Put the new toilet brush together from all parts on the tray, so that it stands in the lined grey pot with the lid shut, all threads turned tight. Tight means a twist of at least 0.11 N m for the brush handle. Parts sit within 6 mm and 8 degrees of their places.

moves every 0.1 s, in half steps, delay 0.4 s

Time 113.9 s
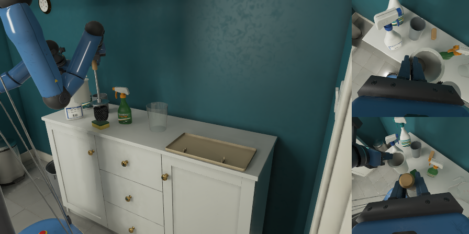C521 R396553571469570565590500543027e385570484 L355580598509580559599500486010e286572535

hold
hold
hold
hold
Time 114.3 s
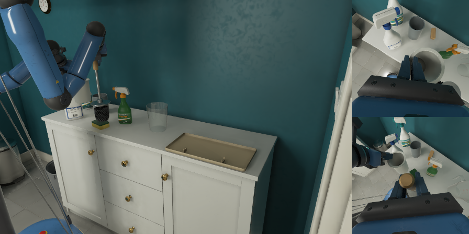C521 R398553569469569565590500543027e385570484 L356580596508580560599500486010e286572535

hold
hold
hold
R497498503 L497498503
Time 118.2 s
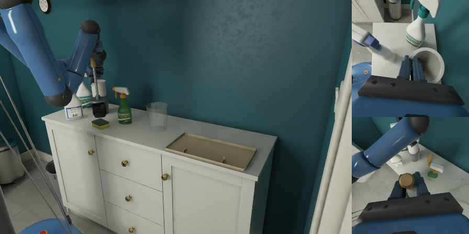C521 R392552579474569567593501536027e384569489 L362599651455580540567500574010e330557572

L499534499
L499522499
L500514500
L500508500500500500520
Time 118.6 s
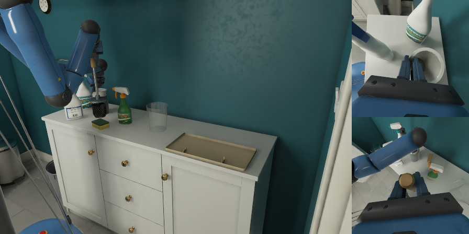C521 R392552579474569567593501536027e384569489 L361614651455580540567500574010e330556573

hold
L499502499
hold
hold
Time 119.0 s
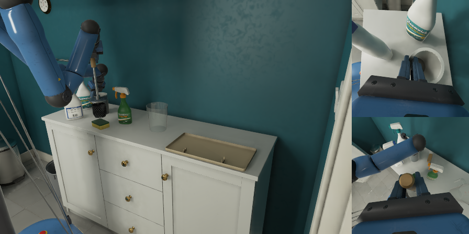C521 R392552579474569567593501536027e384569489 L361620651456580540567500574010e331556573

hold
hold
hold
hold
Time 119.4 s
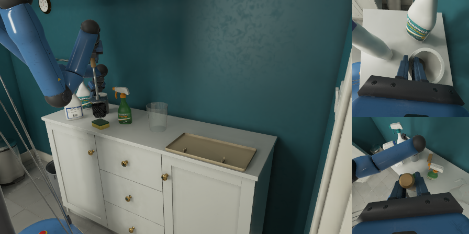C521 R392552578474569567593501536027e384569489 L361620651456580541567500574022e331556573

hold
L500498500
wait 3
L499486499
L499470499
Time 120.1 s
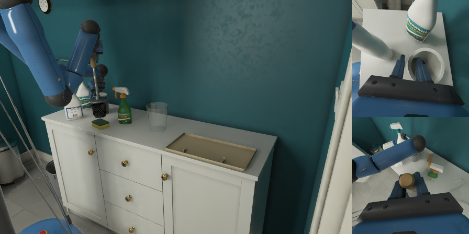C521 R392552579474569567593501536027e384569489 L361620651456580540567500574030e331556573

L498452496500506500500
L498438490501514499500
L498424482504524496500
R497496500 L496416475504534496500
R495492509 L495418470508542497500
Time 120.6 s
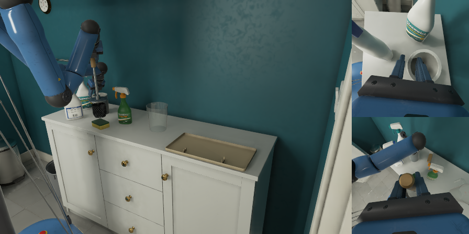C521 R392552579474569567593501536027e384569489 L361616651456580541568500574030e330556573

R494488521 L496420466511546497500
R488480541 L496420466513548498500
R483472558 L498422468514550500500
R479466571 L498424465516548501500
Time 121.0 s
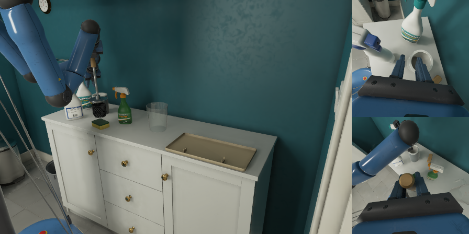C521 R392552579474569567593501536027e385569489 L361599646468580551582495558030e322563565

R477464583501498499500 L497428462518548501540
R474468588 L497446456520548502540
R473474587500498500500 L494466448524546504540
R473482590 L490490438527544503540
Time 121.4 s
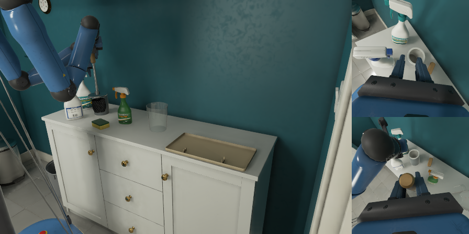C521 R389547589473569567593501536027e386566498 L360581638492574566597490523030e311569553

R474490591 L490510432527542503540
R473494593 L490518435524538504540
R473496593501498499500 L491520442521532504534
R473498593 L495518459516522501500
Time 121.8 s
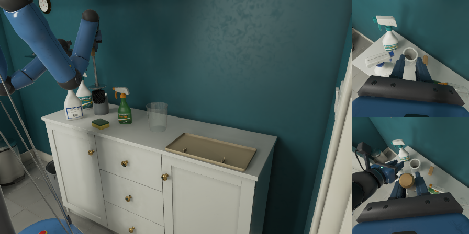C521 R383541612473569567593500538027e386556518 L359571626519561577598492483045e292572537

R474500594 L496512475511514500500
R477502588501500501500 L498506487506508500500
R480502580501498501500
R482502571500498500500
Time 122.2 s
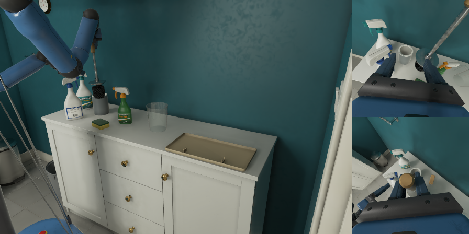C521 R377540633472569566592500539027e384547530 L357575614536549580591499459088e273569524

R482504563
R486506553
R488506541
R492504529500498500500
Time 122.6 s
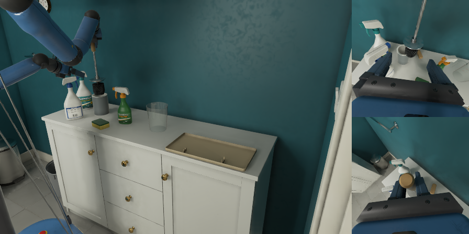C521 R372541649471569566592500540027e382538538 L357576612539547579590500456094e270568522

R496502519
hold
hold
hold
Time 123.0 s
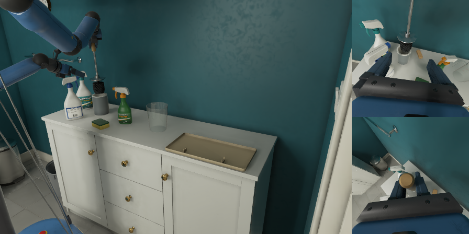C521 R369542661471569566591500541027e380526547 L357576612539547579590500456094e270568522

hold
hold
hold
hold
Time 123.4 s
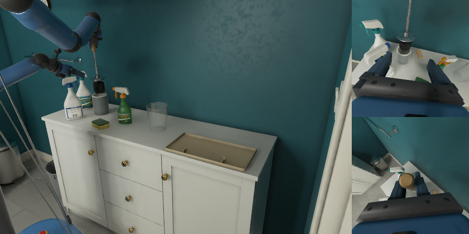C521 R369543662470569566591500541027e380525547 L357576612539547579590500456094e270568522

R499500499
R499506499
R497514497
R497522497
R496536499
R499548499
R499560499
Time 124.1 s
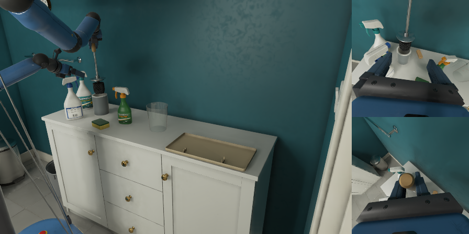C521 R368544662470569566591500541027e380525547 L357576612539547579590500456094e270568522

R501564499
R500560497
R500552497
R499542499
